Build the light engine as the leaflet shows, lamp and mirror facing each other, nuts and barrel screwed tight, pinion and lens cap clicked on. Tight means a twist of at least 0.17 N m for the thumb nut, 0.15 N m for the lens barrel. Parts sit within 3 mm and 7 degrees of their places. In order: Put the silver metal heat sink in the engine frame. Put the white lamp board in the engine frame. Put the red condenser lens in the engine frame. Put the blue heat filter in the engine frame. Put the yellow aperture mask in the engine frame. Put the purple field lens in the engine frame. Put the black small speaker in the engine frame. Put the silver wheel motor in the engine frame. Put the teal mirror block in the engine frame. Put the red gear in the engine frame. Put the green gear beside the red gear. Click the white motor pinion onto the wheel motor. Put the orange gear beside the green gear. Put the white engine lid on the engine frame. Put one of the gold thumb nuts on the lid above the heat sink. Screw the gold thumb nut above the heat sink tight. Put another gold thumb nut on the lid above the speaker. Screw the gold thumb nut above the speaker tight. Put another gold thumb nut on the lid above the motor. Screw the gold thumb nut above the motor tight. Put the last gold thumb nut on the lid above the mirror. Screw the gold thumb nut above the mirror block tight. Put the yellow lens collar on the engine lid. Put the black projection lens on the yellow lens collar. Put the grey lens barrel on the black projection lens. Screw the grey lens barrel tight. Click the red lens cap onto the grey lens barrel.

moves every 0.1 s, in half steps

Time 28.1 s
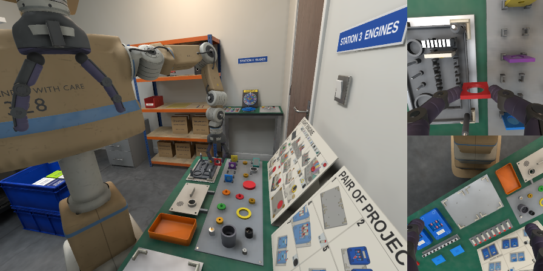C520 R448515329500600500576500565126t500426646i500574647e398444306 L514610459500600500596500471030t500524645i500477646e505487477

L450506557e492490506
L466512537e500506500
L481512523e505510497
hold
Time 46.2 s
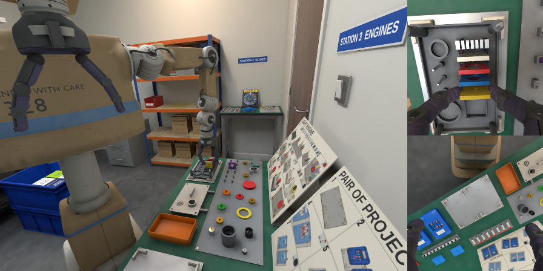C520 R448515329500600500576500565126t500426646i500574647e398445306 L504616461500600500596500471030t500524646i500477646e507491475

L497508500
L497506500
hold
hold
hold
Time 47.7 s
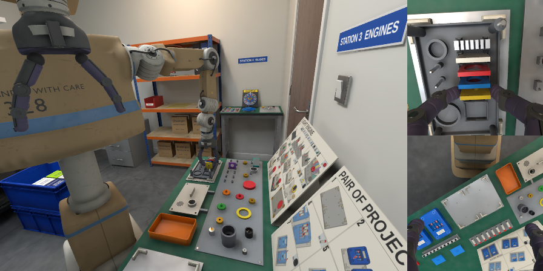C520 R448516329500600500576500565126t500426646i500574647e398445306 L504617461500600500596500471035t500526646i500475646e508492475

Lt500505500i500494500
Li500496500
hold
hold
hold
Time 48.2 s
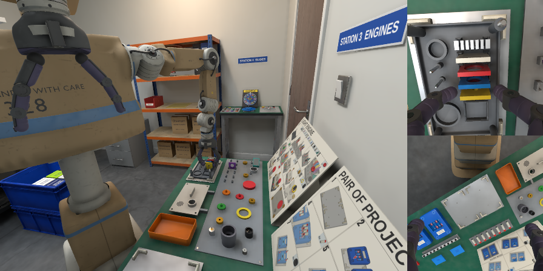C520 R448515329500600500576500565126t500426646i500574647e398445306 L504617461500600500596500471045t500531646i500469646e508492475

L497490500
L497472500
L506458500
L524456499
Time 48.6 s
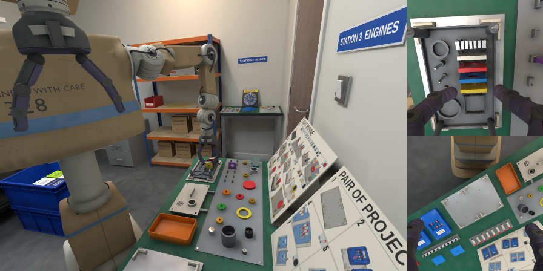C520 R448515329500600500576500565126t500426646i500574647e398445306 L505612461500600500596500471045t500531646i500469646e506488477

L549466497
L581480497
L599492497
L602498497500498500500
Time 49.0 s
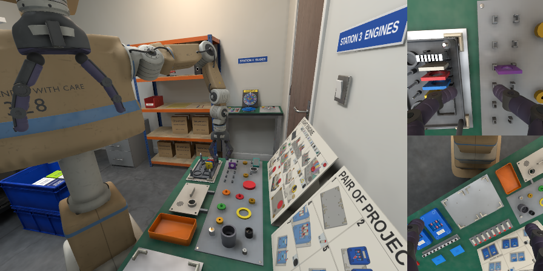C520 R448516329500600500576500565126t500426646i500574647e398445306 L523609461500600500596500471045t500531646i500469646e505486477

L586502497500498500500
L554512498
L530516499
hold
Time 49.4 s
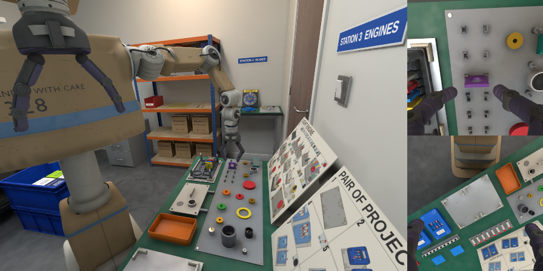C520 R448515329500600500576500565126t500426646i500574647e398445306 L534612461500600500596500472046t500531646i500469646e509492473

L500500500
hold
hold
L497510500
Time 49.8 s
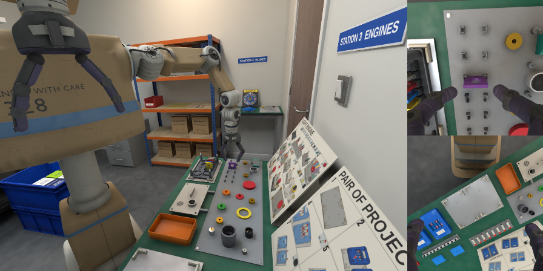C520 R448515329500600500576500565126t500426646i500574647e398445306 L534612461500600500596500472046t500531646i500469646e509492473

L497524500
L497530500
L497526500
L497514500
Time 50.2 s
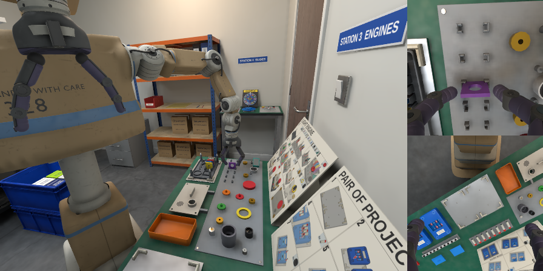C520 R448516329500600500576500565126t500426646i500574647e398445306 L534618461500600500596500472046t500531646i500469646e511496471

hold
hold
hold
Lt500495500i500505500
hold
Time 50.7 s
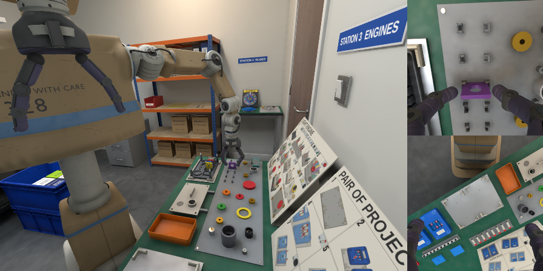C520 R448515329500600500576500565126t500426646i500574647e398445306 L534618461500600500596500472041t500529646i500471646e512497470

Lt500495500
Lt500495500i500505500
Lt500495500
Lt500501500i500504500
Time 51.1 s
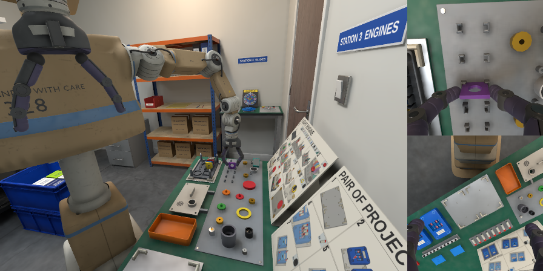C520 R448515329500600500576500565126t500426646i500574647e398445306 L534618461500600500596500472033t500525646i500475647e512497470

Lt500497499i500504499
Lt500492498i500511497
Lt500486496i500516495
Li500517494
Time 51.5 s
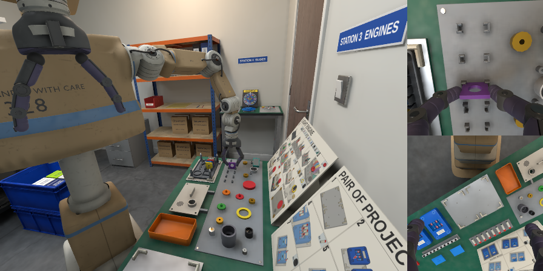C520 R448515329500600500576500565126t500426646i500574647e398445306 L534618461500600500596500472031t500524646i500476646e512497470

L497492500t500487496i500518494
L496482499
L497466500
L497450500
